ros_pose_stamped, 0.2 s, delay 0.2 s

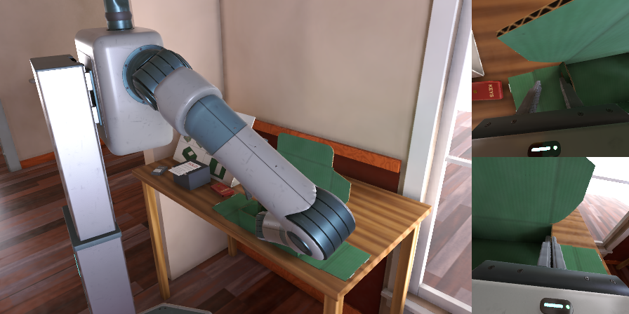R 511 -280 49, 89 17 -43, 19 -98 0, 2. L 430 -17 47, 18 -2 -98, 21 -98 6, 50. Base. Camera -185 -1005 729, 44 80 -41, 87 -50 -4
right_pose: {position: {x: 0.5109, y: -0.2796, z: 0.0489}, orientation: {x: -0.842, y: -0.081, z: -0.532, w: 0.050}}
right_gripper: {position: 0.0021}
left_pose: {position: {x: 0.4303, y: -0.0168, z: 0.0467}, orientation: {x: 0.990, y: 0.106, z: 0.090, w: 0.021}}
left_gripper: {position: 0.0498}
base: {forward: 0.0000, left: 0.0000, turn_left: 0.000}

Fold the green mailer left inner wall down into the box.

right_pose: {position: {x: 0.5105, y: -0.2798, z: 0.0476}, orientation: {x: -0.839, y: -0.079, z: -0.535, w: 0.053}}
right_gripper: {position: 0.0000}
left_pose: {position: {x: 0.3894, y: 0.0608, z: 0.0494}, orientation: {x: 0.988, y: 0.145, z: 0.054, w: 0.004}}
base: {forward: -0.0001, left: 0.0001, turn_left: 0.000}
